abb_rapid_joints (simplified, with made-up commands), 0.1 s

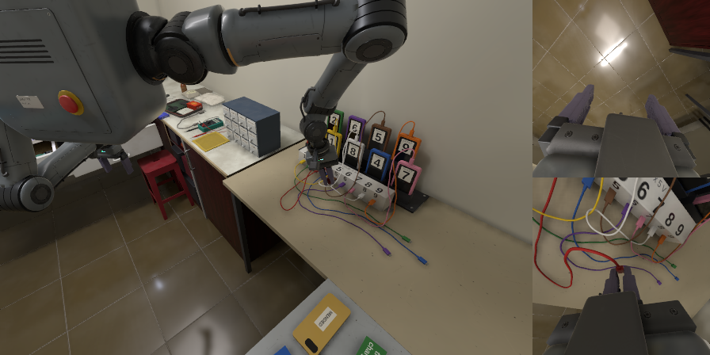R joints 16 99 -63 119 -49 -30 108, 223 -564 132, 2 -32 -95, 3 -95 32, 11. L joints -31 -2 8 129 14 -98 -22, 247 305 85, 0 0 -100, 0 -100 0, 94. Torso joints 487. Base. Camera -455 -503 672, 76 18 -62, 19 -98 -5
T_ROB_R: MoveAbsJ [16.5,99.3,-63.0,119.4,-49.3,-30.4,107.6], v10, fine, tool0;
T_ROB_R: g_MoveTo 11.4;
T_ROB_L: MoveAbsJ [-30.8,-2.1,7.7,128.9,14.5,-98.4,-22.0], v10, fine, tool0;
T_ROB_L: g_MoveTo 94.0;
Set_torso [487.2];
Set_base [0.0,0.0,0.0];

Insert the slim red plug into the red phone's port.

T_ROB_R: MoveAbsJ [19.6,96.5,-58.6,121.6,-54.5,-33.3,117.3], v400, fine, tool0;
T_ROB_R: g_MoveTo 0.2;
T_ROB_L: MoveAbsJ [-30.8,-2.1,7.7,128.9,14.5,-98.4,-22.1], v10, fine, tool0;
